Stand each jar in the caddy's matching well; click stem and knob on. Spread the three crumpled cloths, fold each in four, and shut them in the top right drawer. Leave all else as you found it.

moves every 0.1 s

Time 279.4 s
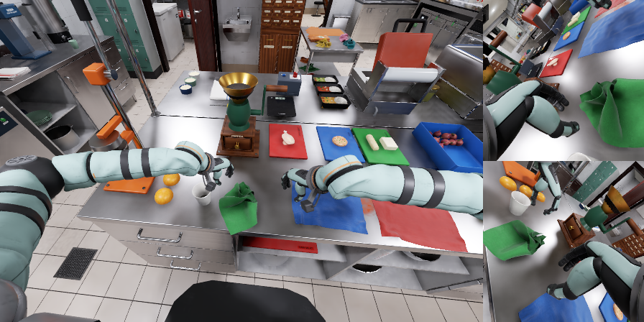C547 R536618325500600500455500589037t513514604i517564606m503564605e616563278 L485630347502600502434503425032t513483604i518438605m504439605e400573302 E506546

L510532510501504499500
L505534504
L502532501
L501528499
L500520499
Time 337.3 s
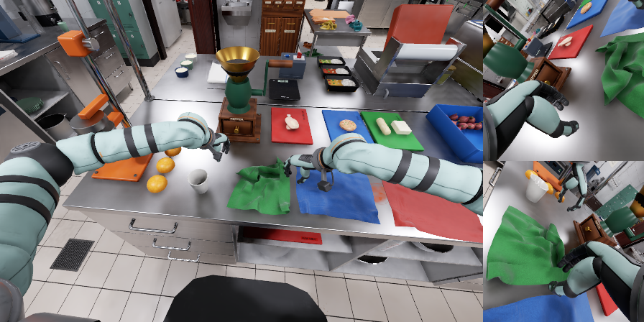C550 R540622334500600500431500572028t513520604i518559605m504560605e615567276 L481621357500600500452500412031t513481604i518438605m503437605e404570303 E506546

R494500534501487500500i500503500m500501500 L514503492500490500500
R494500534501488499500 L514504492500490500500
R495500534501488499500 L514504492500490500500
R494500534501487500500t500499500 L514504492500490500500
R494505532501487500500 L514507492500491500500
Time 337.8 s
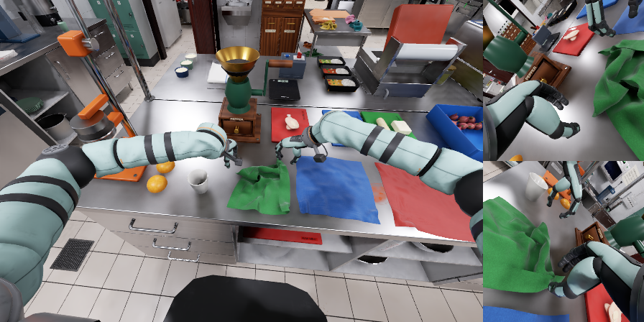C550 R537623355500600499414500551030t513518604i518561605m504561605e601569288 L490624353500600500472500404036t513485604i518437605m503436605e412574306 E506546

R494510530501488499500 L514510493500491500500
R494515523501491499500 L511513494500494500500
R495518514501493500500 L506515496501497500500
R497515507501495500500 L503512497
R498510502 L502506498
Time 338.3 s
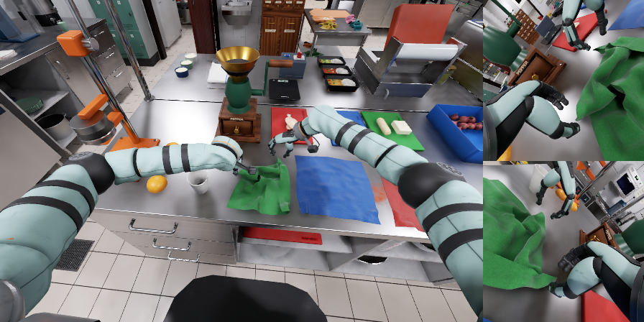C550 R534631366499600500407500536030t513518604i518561605m504561605e585575294 L495631350500600500481500402036t513485604i518437605m503436605e419579306 E506546

L501502498
R500500499500500499500
hold
hold
hold
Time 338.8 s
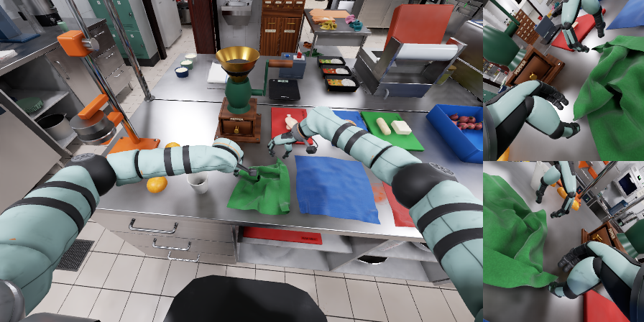C550 R534632367500600500407500536030t513518604i518561605m504561605e584576295 L495632350500600500481500402036t513485604i518437605m503436605e419580306 E506546

R500499498 L499499500
R501500498 L500500499
R501502498 L501502499
R500503498 L501504499
R500504498 L500504499
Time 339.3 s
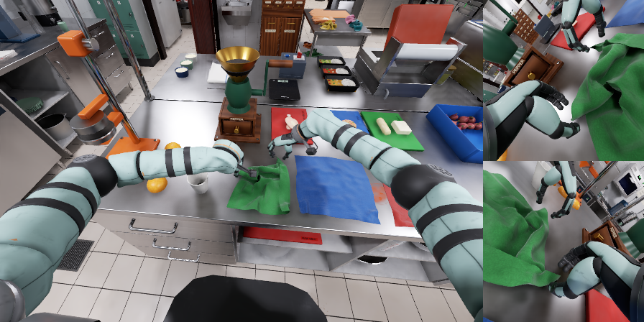C550 R534634367500600500407500536030t513518604i518561605m504561605e584576295 L495634351500600500481500402036t513485604i518437605m503436605e419581305 E506546

R500504497 L500504499
R500504497 L501504499
R501504498501500500500 L501504499499500500500
R501504498 L501504499
R500503498 L501503499
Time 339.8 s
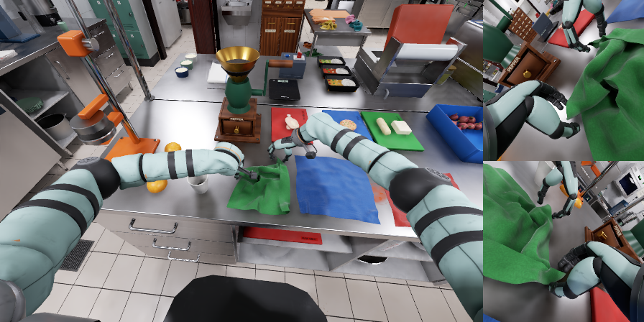C550 R534637366500600500407500536030t513518604i518561605m504561605e583578294 L496637351500600499481499402036t513485604i518437605m503436605e420582305 E506546

R500502498 L501502499
L500501499
R500499498
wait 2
Rt500501500i500499500m500499500 Lt500499500i500501500m500501500
Rt500505500i500496500m500495500 Lt500495500i500505500m500505500
hold
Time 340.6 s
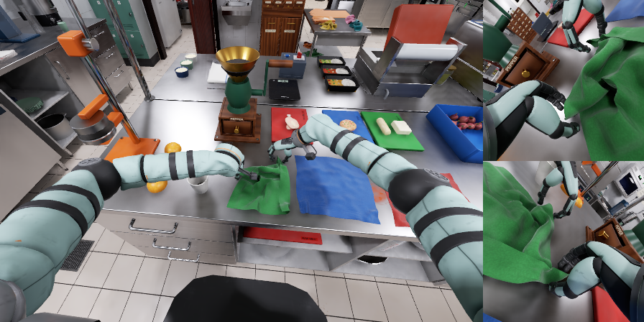C550 R534638366500600500407500536028t513519604i518560605m504559605e583579294 L496638351500600499481499402033t513484604i518438605m503438605e421583305 E506546

Rt500504500i500495500m500495500 Lt500496500i500505500m500505500
Rt500504500i500495500m500495500 Lt500496500i500505500m500505500
Rm500495500 Li500505500m500504500
Rt500503500i500495500m500495500 Lt500496500i500505500m500505500
Rt500504500i500495500m500495500 Lt500496500i500505500m500505500
